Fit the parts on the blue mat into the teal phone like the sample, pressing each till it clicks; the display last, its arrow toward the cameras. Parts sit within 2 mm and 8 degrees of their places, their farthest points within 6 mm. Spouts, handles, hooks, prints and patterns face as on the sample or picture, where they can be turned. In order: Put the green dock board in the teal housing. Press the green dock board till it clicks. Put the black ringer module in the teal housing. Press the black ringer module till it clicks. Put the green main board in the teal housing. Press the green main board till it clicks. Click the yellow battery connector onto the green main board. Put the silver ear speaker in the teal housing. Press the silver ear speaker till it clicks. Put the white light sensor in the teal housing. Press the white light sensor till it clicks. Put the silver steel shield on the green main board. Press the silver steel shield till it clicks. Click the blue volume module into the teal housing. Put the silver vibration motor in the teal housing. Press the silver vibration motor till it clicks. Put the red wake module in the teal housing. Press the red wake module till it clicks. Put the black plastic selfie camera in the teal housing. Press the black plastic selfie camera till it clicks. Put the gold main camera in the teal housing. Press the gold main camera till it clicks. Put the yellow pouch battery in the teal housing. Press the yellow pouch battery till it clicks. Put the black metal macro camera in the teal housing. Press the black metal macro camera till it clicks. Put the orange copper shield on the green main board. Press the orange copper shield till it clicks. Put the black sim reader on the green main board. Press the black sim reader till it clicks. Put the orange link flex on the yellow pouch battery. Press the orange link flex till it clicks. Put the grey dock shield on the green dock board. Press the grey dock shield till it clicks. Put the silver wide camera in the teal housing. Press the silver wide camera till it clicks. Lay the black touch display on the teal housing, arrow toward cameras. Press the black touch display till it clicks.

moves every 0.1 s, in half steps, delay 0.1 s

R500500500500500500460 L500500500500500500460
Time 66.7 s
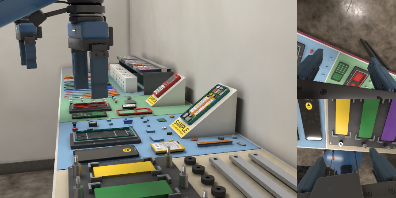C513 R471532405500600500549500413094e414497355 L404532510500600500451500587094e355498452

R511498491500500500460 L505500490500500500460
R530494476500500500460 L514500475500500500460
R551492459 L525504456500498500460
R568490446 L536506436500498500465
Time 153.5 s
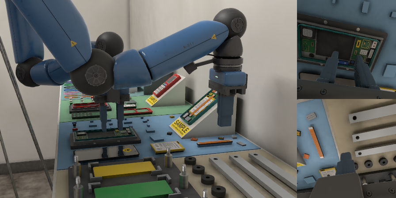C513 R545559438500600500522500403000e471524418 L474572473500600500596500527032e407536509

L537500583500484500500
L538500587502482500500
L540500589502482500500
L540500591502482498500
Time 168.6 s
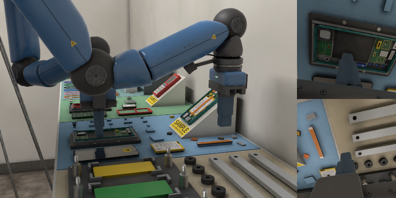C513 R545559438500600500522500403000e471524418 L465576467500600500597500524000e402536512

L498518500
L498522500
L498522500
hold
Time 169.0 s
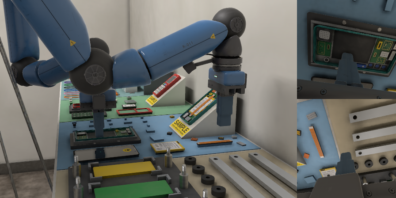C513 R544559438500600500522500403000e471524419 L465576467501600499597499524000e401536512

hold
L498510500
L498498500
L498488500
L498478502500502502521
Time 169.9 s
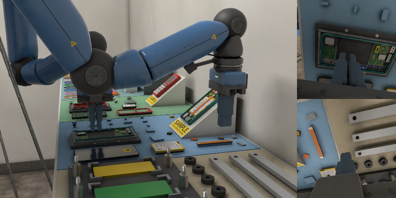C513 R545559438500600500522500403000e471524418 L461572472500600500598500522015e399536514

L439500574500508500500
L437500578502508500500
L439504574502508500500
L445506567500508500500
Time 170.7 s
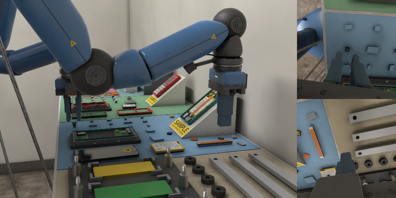C513 R544559438500600500522500403000e471524418 L440573498500600500599500512021e367528525

hold
hold
L500510500500498500500
L500518500500496500500
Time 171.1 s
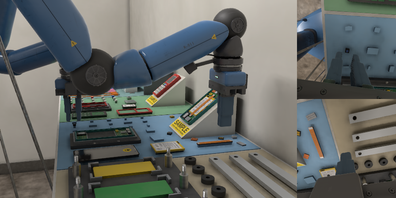C513 R545559438500600500522500403000e471524418 L440573498500600500599500512021e366528525

L498518500
L500514500
L500508500
L500504500
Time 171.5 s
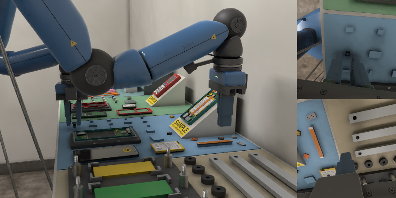C513 R545559438500600500522500403000e471524418 L440577498500600500599500513021e366528525

hold
hold
L500500500500500500479
hold
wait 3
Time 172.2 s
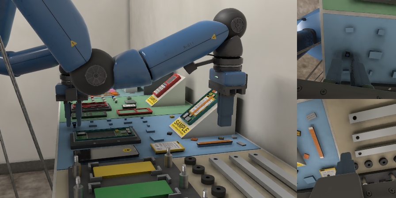C513 R545559438500600500522500403000e471524418 L440578498500600500599500513021e366528525

hold
L500498500
L500490500
L500480500
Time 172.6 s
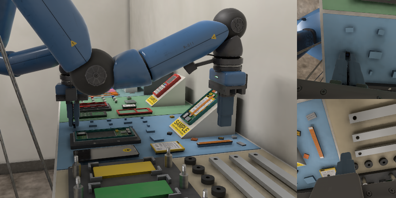C513 R545559438500600500522500403000e471524418 L440577498500600500599500513008e366528525

L506474496500506500500
L515476491500514500500
L523486487500522500500
L529494484500530500500
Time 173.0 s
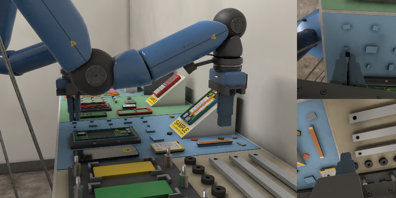C513 R544559438500600500522500403000e471524418 L442573497500600500600500508008e368529524

L533498480500534500500
L538500478500536500500
L538500478500536500500
L538500478500536500500
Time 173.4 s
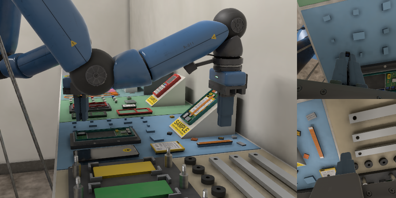C513 R545559438500600500522500403000e471524418 L449572493500600500599500484008e377532522

L538500478500536500500
L538498478498536500500
L538498478498536500500
L538500478500536500500
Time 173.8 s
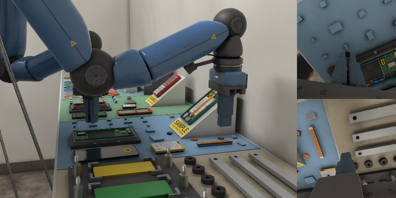C513 R545559438500600500522500403000e471524419 L457572488500600500590500457008e387535518

L538500478500536498500
L538498478500536498500
L536498478500536500500
L538500478500536500500
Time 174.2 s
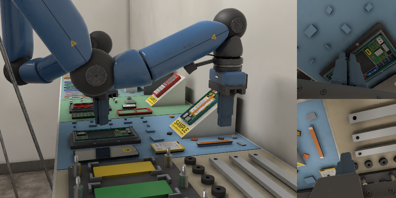C513 R545559438500600500522500403000e471524419 L465572483500600500575500434008e395536515

L538500478500536500500
L538498478500536500500
L538498478500536500500
L537500480500536500500
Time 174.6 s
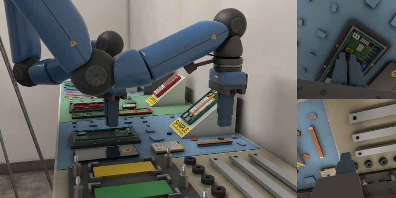C513 R545559438500600500522500403000e471524419 L474572479499600500554501416008e404536511

L533502482498534498500
L529502482498530498500
L523502485500522500500
L515504491500514500500
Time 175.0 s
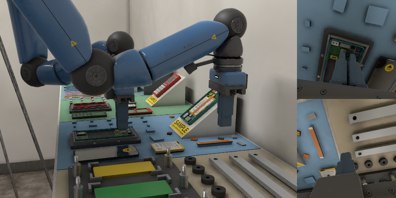C513 R545559438500600500522500403000e471524418 L481572474500600500531500405008e412536507

L506504496500508500500
hold
hold
L500498500
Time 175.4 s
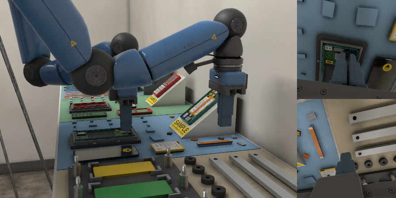C513 R545559438500600500522500403000e471524418 L483573473500600500524500403008e414535506

hold
L500500500
L500504502
L502508502
L500512500
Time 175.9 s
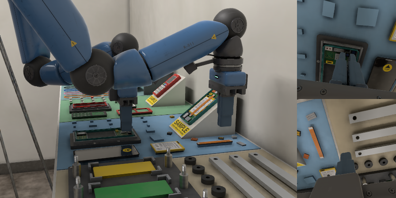C513 R545559438500600500522500403000e471524418 L483574473500600500524500403008e414535506

L500512500
L500508500
L500504500500500500510
L500502500500500500506
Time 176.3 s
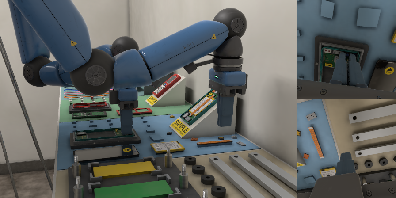C513 R545559438500600500522500403000e471524418 L483576473500600500524500403008e413535506

hold
hold
hold
hold
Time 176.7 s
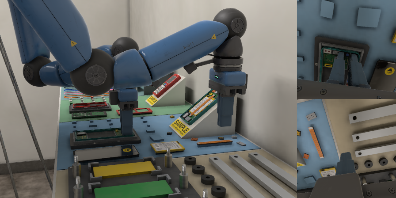C513 R545559438500600500522500403000e471524418 L483576473500600500524500403014e413535506

L498496500
L498490500
L500490500500500500486
L502496500
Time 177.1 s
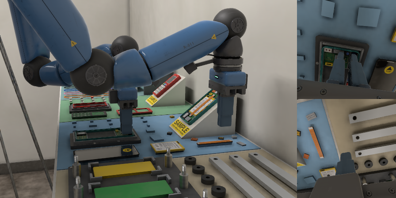C513 R545559438500600500522500403000e471524418 L483575473500600500524500403007e413535506

hold
hold
L500502500
L500504500
L500508500
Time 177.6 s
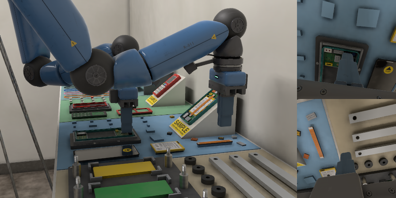C513 R545559438500600500522500403000e471524418 L484575473500600500524500403000e414535506

L500512500
L500516500
L500520500
L500522500
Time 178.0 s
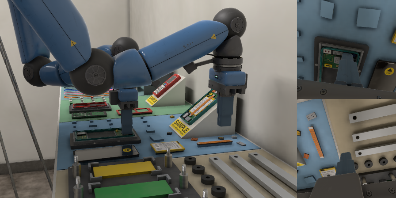C513 R544559438500600500522500403000e471524419 L484576473500600500524500403000e413535506

hold
hold
L498510502
L498498502
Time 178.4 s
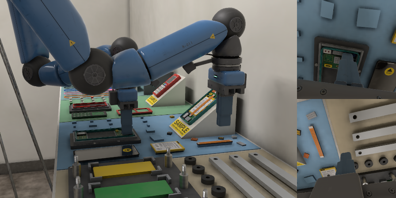C513 R544559438500600500522500403000e471524419 L484576473501600500524500403000e413535506

L500488500
L502480502500500500525
L507480514500498500500
L516484529500496500500
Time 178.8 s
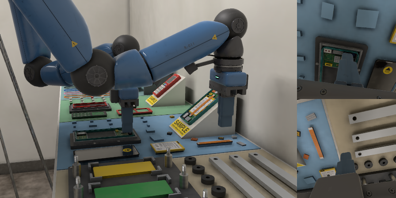C513 R545560438500600500522500403000e471524418 L484574473500600500524500403000e414535506

L529492548500494500500
L542498563500492500500
L547500573500492500500
L549498577500492500500
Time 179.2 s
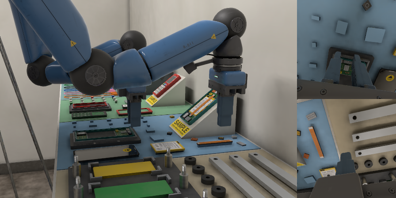C513 R544559438500600500522500403000e471524418 L490572483500600500528500404025e417535507

L549498579500490500500
L549500579502490500500
L549500577502490498500
L549500577500492498500
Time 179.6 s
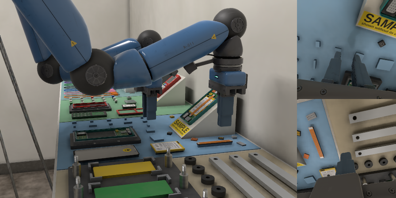C513 R545559438500600500522500403000e471524418 L501572500499600500535500406025e425533509

L549500577500492500500
L549498577502490500500
L545500573502490498500
L540504565500492498500
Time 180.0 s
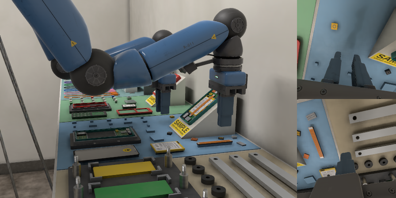C513 R545559438500600500522500403000e471524418 L512572517499600500542500409025e435530513

L529506548500494500500
L520506531
L511504515
L504500504
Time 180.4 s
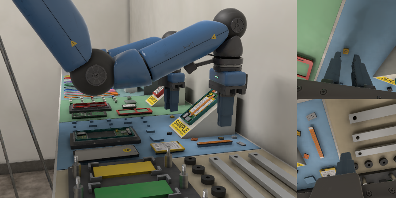C513 R545559438500600500522500403000e471524418 L519573528499600499546500411025e442527517

hold
hold
hold
hold
L500514500
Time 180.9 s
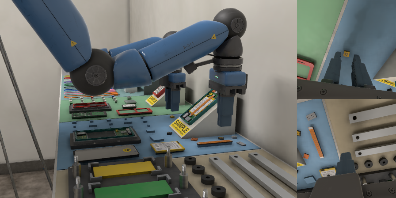C513 R545559438500600500522500403000e471524418 L520573529500600500545500411025e442527518

L500526500
L498524500
L498518500
L500512500
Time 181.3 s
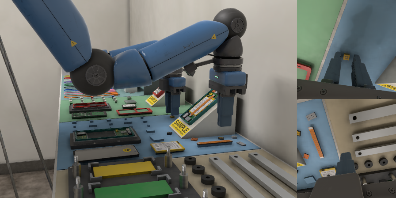C513 R545559438500600500522500403000e471524418 L520577529500600500545500411025e441527517

L500506500
L500502500
L498500500500500500475
hold
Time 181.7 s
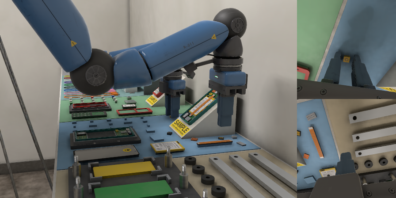C513 R545559438500600500522500403000e471524418 L520579529500600500545500411025e441527517

L500500500
hold
hold
hold
